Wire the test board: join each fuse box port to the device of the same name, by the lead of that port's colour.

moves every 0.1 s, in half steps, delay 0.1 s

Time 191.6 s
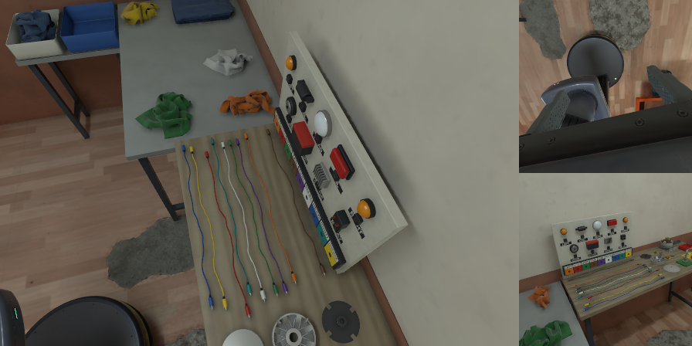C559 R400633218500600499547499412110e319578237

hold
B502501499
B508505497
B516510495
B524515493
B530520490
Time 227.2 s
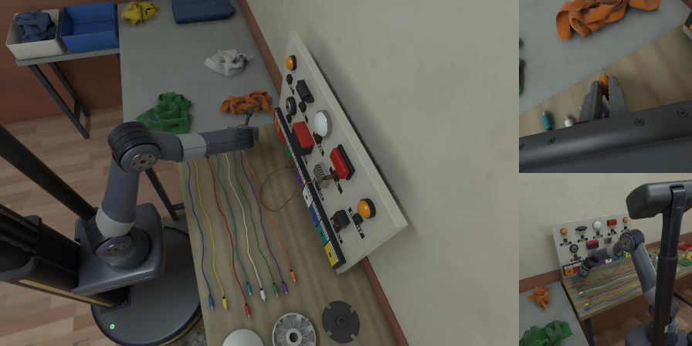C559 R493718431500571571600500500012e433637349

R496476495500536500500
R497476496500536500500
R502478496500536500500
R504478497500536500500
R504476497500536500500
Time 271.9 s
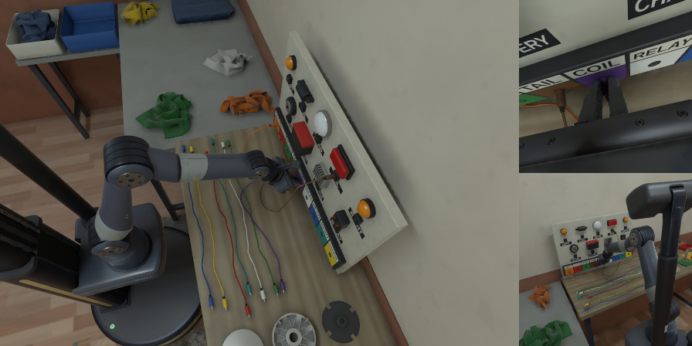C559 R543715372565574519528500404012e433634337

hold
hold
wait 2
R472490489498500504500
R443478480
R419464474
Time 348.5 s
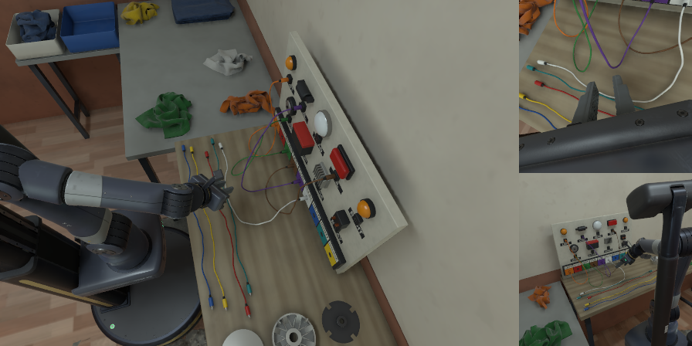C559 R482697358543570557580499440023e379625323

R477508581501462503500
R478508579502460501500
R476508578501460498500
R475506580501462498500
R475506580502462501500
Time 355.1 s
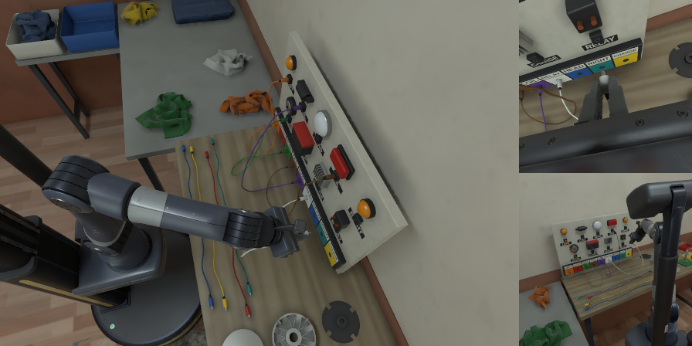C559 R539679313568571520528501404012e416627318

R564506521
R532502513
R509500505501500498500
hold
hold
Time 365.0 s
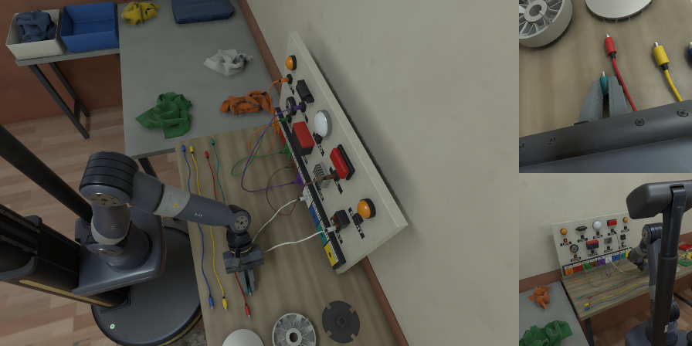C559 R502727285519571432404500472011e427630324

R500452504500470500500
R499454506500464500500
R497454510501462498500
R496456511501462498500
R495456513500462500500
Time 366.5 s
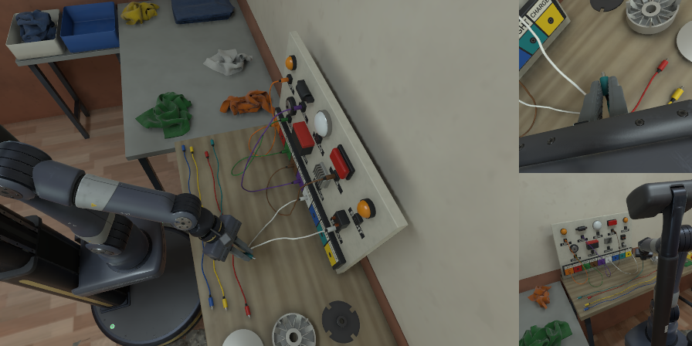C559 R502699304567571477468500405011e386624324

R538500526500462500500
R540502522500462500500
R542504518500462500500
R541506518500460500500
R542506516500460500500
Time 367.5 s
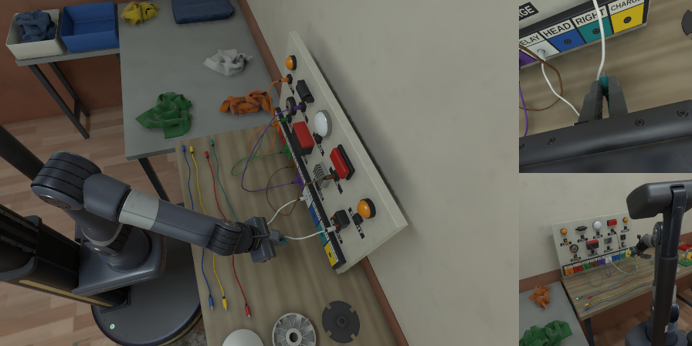C559 R528702315568571520528500404011e414626319

R581514526
R560510519
R531502510
hold
R498498499
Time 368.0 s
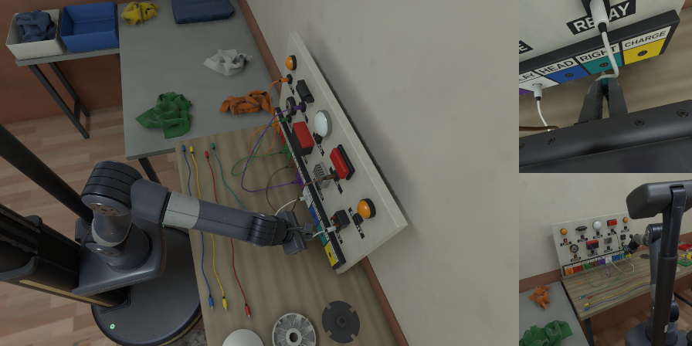C559 R547706321568571519528500404011e431632319

hold
hold
R500500500
R504514502
R508530502
R511538504
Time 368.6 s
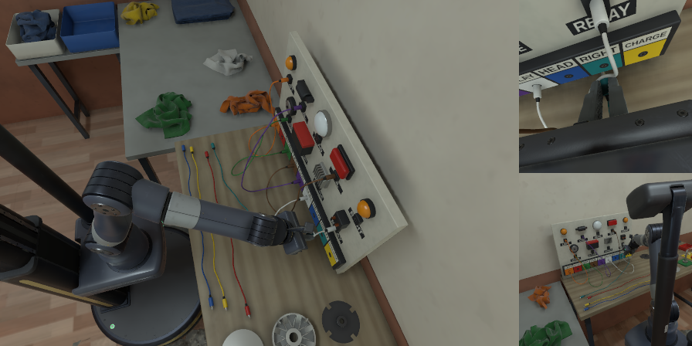C559 R548707321568571519528500404011e432632319

R511536504
R515524506
R518512505
R518502505
R514500503
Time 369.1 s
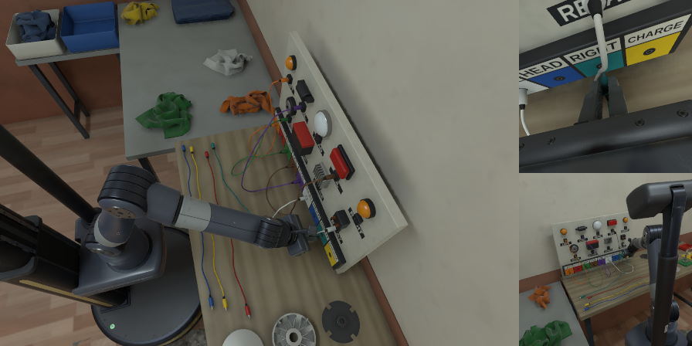C559 R552714323568571519528500404011e438635319

R511498504
R513498505
R516498504
R516500504
R519500506501500498500
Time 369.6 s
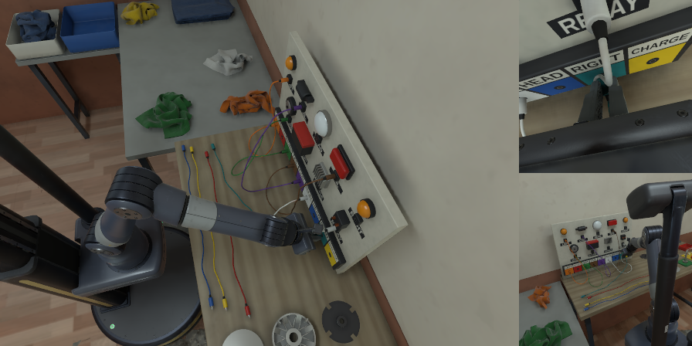C559 R555714323567571519528500404011e440637319

R519500506
R518500505501500498500
hold
R518500505
hold
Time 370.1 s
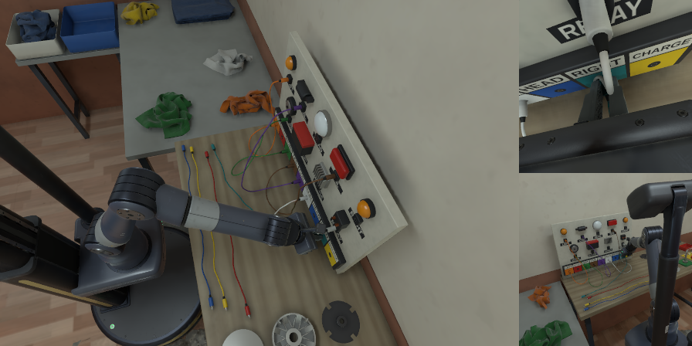C559 R556714324566572520528500404011e442638319

R516500504
R506500501
R498500499
R496500500
R496500500
hold
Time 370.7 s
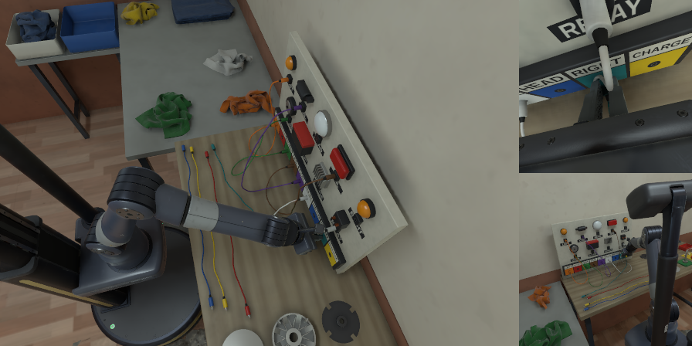C559 R556714324568571520528500404011e441637319

hold
R496500498499500502512
hold
hold
hold
hold
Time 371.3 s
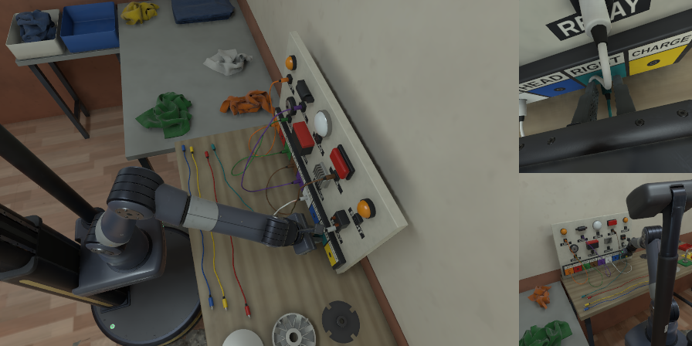C559 R556715323567571520528500404023e441637319

hold
R480486496
R455474487
R428464477
R411462472
R400462471
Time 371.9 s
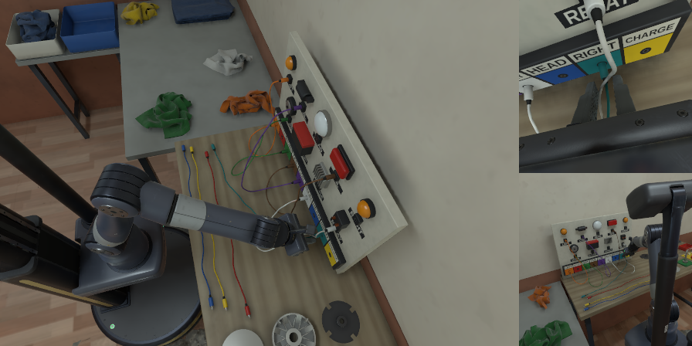C559 R547710321567571520528500404023e432632319

R396466469500498500500
R396468469500490500500
R397470471500480500500
R396470478500470500500
R394472490500462500500
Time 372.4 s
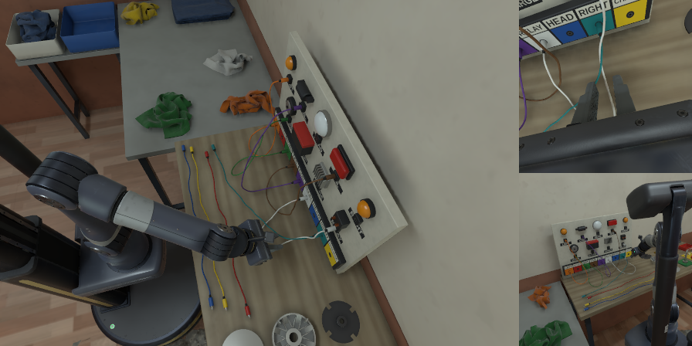C559 R522702314567571523533500405023e407625319

R402478517500460500500
R407484545500460500500
R424492573499460502500
R441498591501460503500
R455504603502460501500
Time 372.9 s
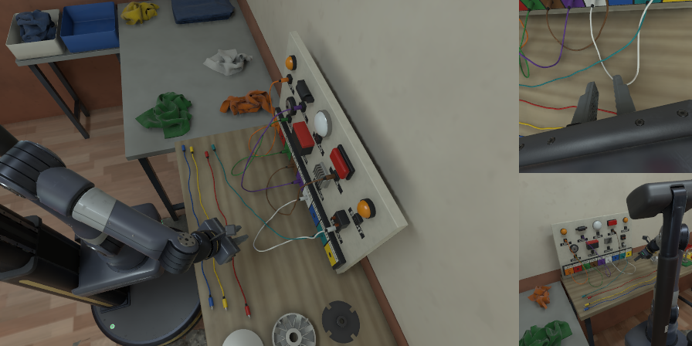C559 R494696321554571545565499424023e391624324

R465506606500460500500
R467508607500460500500
R467508607502460501500
R466508609502458501500
R468506605500460500500
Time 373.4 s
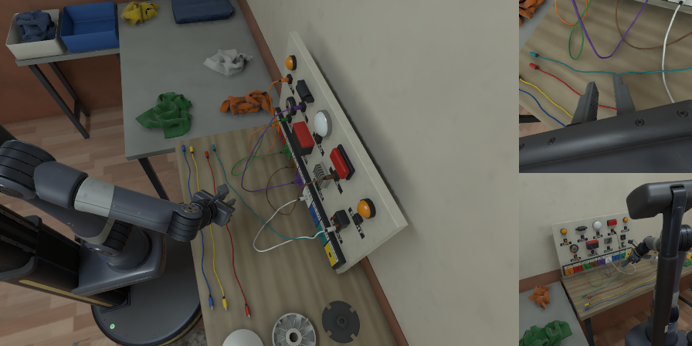C559 R484698349534571562588500452023e387624324

R467506607500460500500
R467506607502460501500
R468508605502460501500
R466508609502460501500
R465506606500460500500
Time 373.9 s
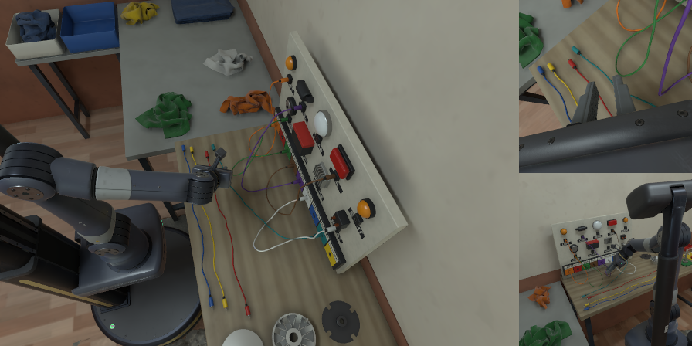C559 R475700377510571570599500486023e394624323

R465508606500460500500
R467512607502460501500
R468520605502462501500
R471538596502462501500
R474556581502466501500
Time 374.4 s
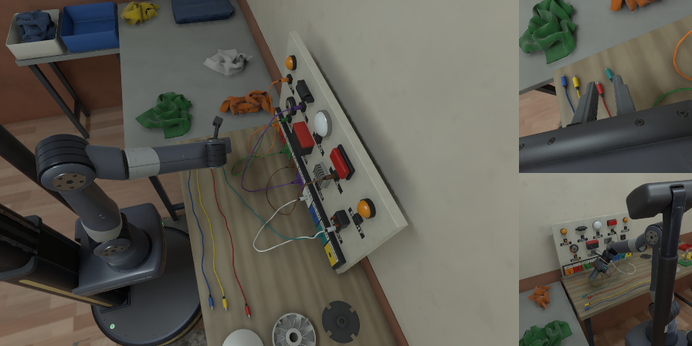C559 R466703405484571568597500522023e408625331

R482562554502480501500
R491554525
R498532508501498498500
R499512502
hold
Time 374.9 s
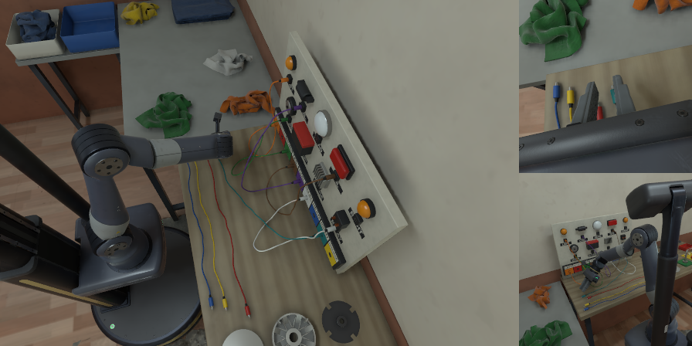C559 R463716418473571565593500538023e420629340

hold
R506520494
R510542490500498500500
R509546491
R505538496500498500500
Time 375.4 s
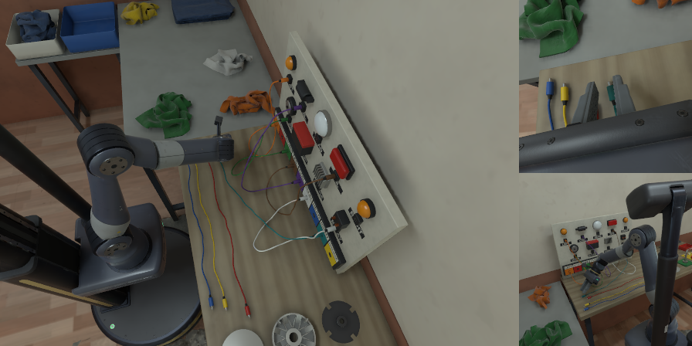C559 R463720417473571565592500538023e422631342

R501530498
R499524497
R499512497
hold
R500500500
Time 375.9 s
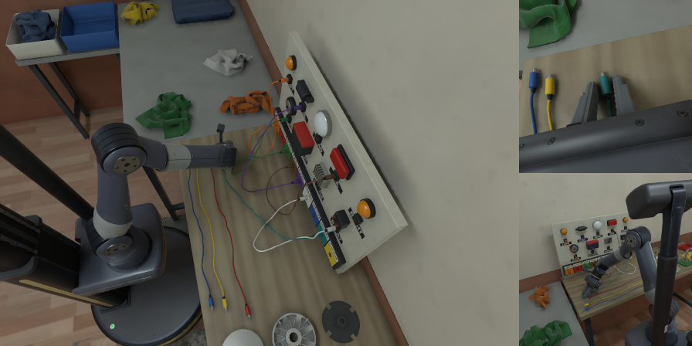C559 R464729417472571565592500540023e427633344

R500500500500500500477
hold
hold
hold
hold
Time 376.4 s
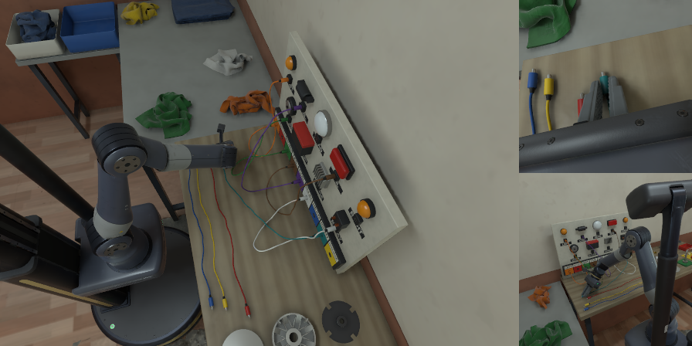C559 R465729417472571565592500540012e427633344

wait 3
R497476496
R499450493500502500500
R504422484500512500500
R508406473500524500500
R511402454500530500500
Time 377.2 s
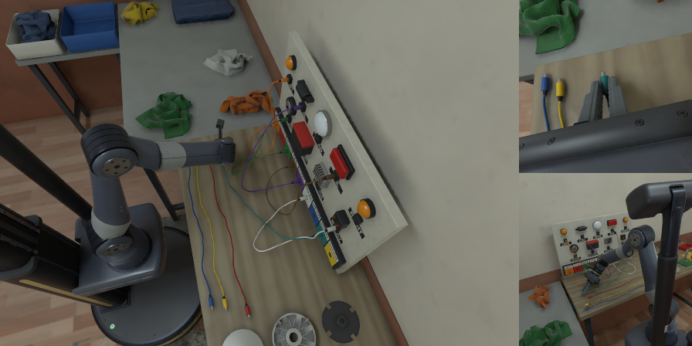C559 R465719415475571566593500536011e421630340

R516412441500530500500
R522422426502530501500
R526434414500530500500
R528444406500532500500
R529448404500532500500
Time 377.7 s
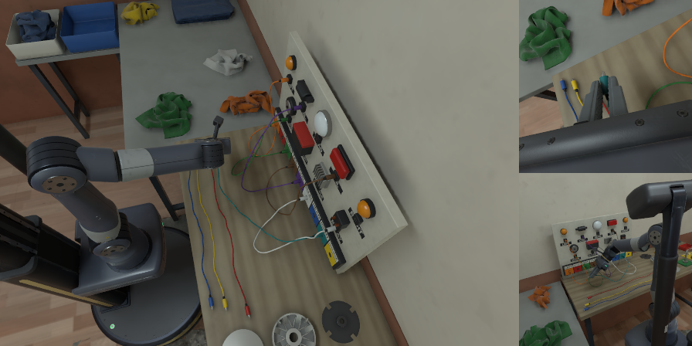C559 R470697398494571571600500508011e402624326

R529452404500532500500
R530452403500532500500
R529452404499530502500
R530450403497532501500
R531452401498532499500
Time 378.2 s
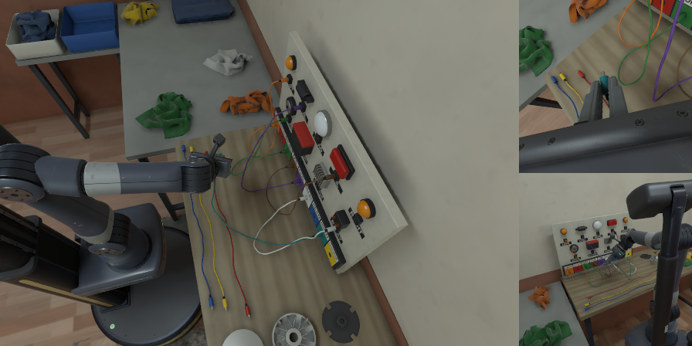C559 R477683372515570570598500478011e387624322

R531450401500532500500
R533450402500532500500
R531450401500532500500
R530452403500532500500
R533452402498532499500
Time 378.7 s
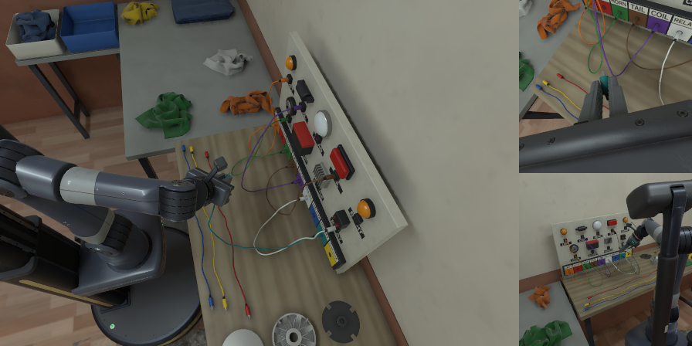C559 R485670346535570562587500450011e382625325

R533452402498532499500
R534450400500534500500
R534450400500534500500
R536452401500532500500
R543452405500532500500
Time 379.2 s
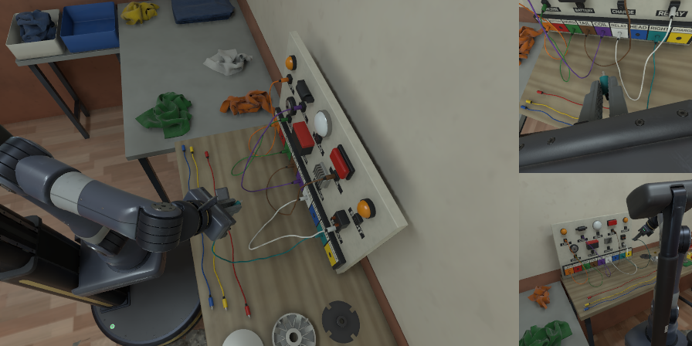C559 R493656319552571548567500426011e387624326

R555456416500532500500
R577464437498534499500
R596474461498534499500
R605486491500532500500
R609496514500530500500
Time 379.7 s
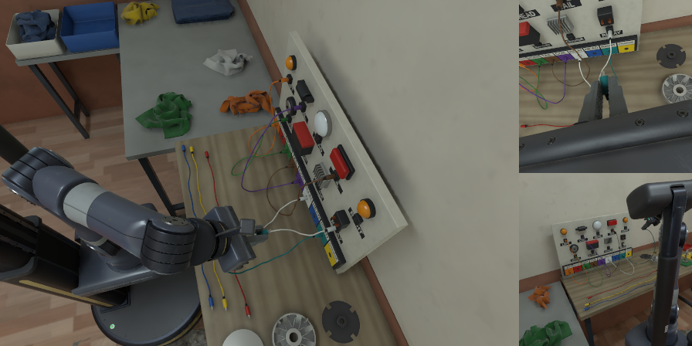C559 R510646300564571530542500409011e401624320

R607502529501518498500
R605504532501508498500
R605506532
R598506533
R579504527
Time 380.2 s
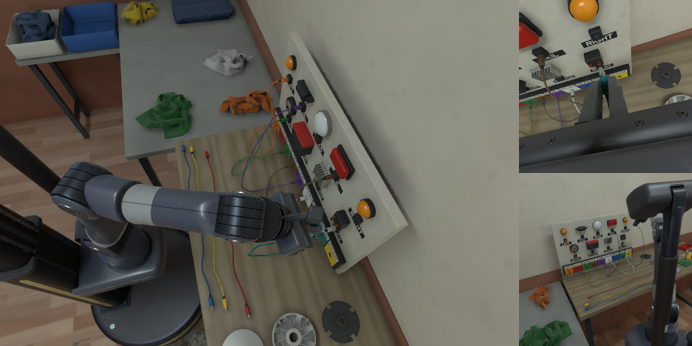C559 R537645305568571520528500404011e423629315

R557502517
R527500508
hold
hold
R497498501
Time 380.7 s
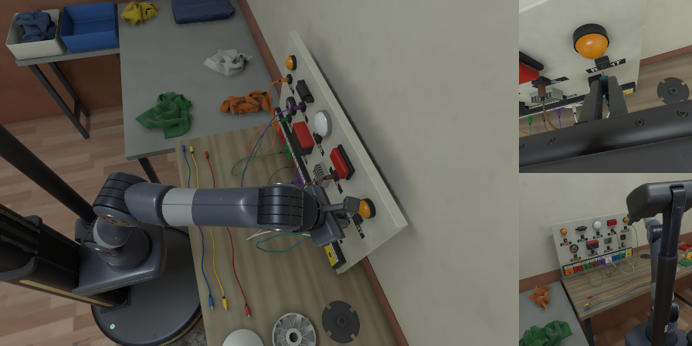C559 R553646310568571520528500404011e436635314

hold
R500506500
R504522502
R508532502
R510534503
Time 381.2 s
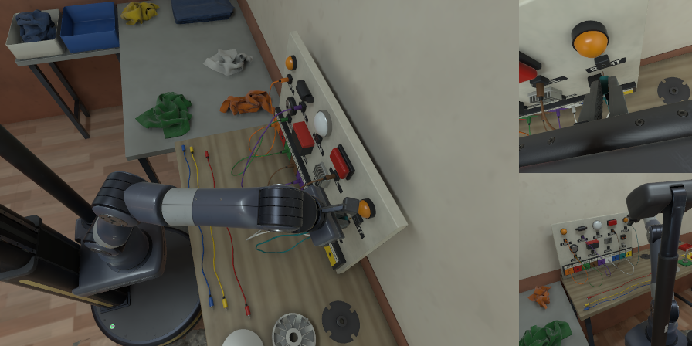C559 R553649310568571520528500404011e436635315

R511530504499500497500
R513518505
R515506506
R516502504
R514500503
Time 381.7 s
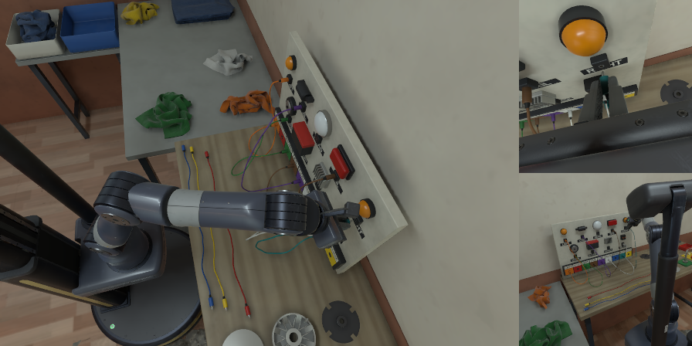C559 R557655311569570520528500404011e437635315

R511498504
R511498504
R515500506
R519500506
R524500506501500498500
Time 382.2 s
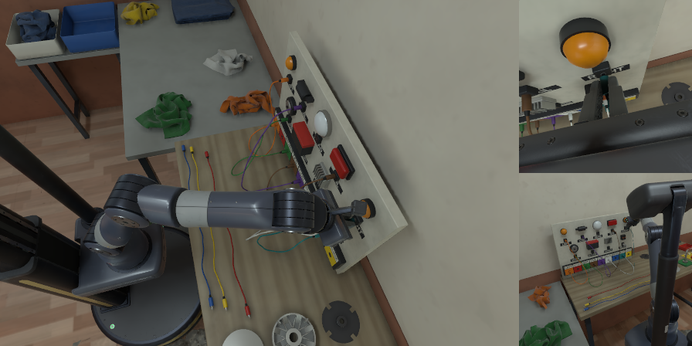C559 R560655312568571520528500404011e441638315

R524500506
hold
R518500505
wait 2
R506500501
R498500499
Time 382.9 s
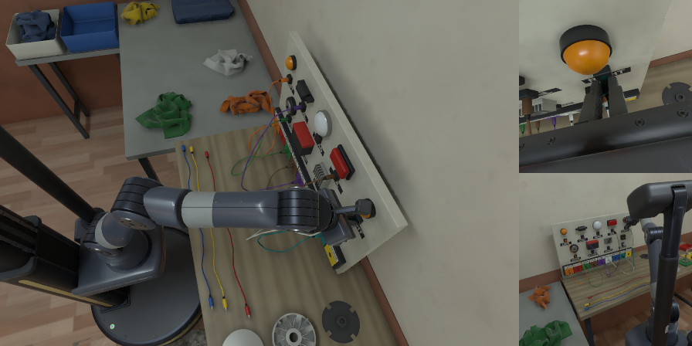C559 R561655312567572520528500404011e444639315

R496500498
R496500500
hold
hold
hold
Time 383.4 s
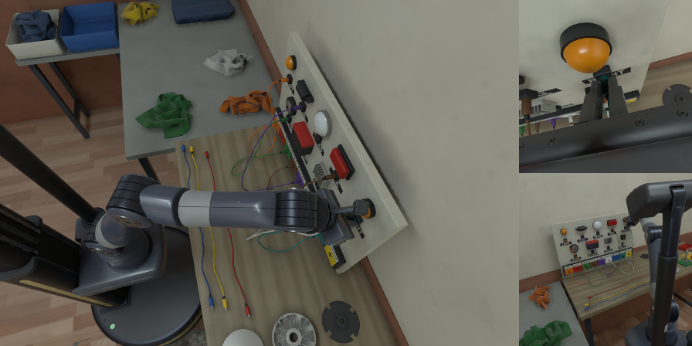C559 R561655312569570520528500404011e441638315

R496500498500500500512
hold
hold
hold
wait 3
R497498501
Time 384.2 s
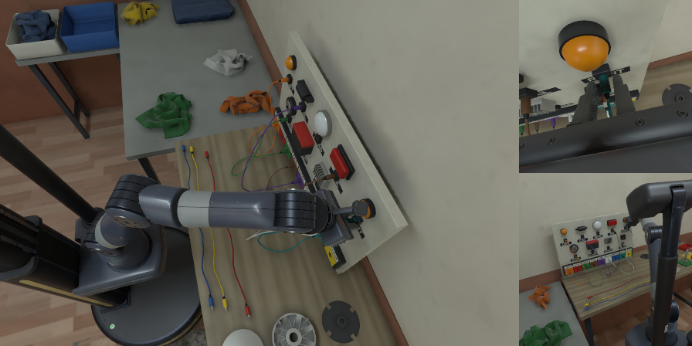C559 R561655312569570520528500404023e441638315

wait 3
R476488494
R453478486
R424474477
R405484469
R395488468
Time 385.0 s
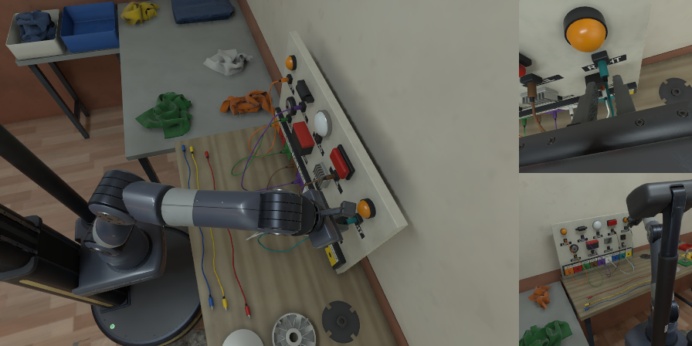C559 R554653310569570520528500404023e432633315

R392496468499498502500
R392500468501492503500
R390504468500484504500
R388508475496476507500
R388512492495470509500
